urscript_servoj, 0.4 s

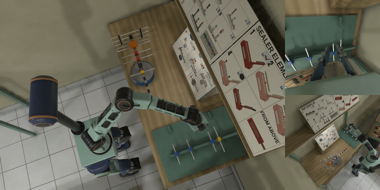R joints -20 43 -46 87 34 46 46, 647 -133 166, 27 -14 -95, 95 20 24, 26. Torso joints 387. Base. Camera 370 -372 1782, 0 33 -94, 94 -32 -11
servoj([-0.3508, 0.7447, -0.7944, 1.5219, 0.6021, 0.8054, 0.7997])
rq_move(207)
set_torso([0.387])
set_base([0.000, 0.000, 0.0000])

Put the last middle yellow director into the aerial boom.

servoj([-0.1391, 0.9381, -0.7662, 1.2465, 0.6816, 0.8744, 0.9122])
set_base([0.000, 0.000, 0.0001])
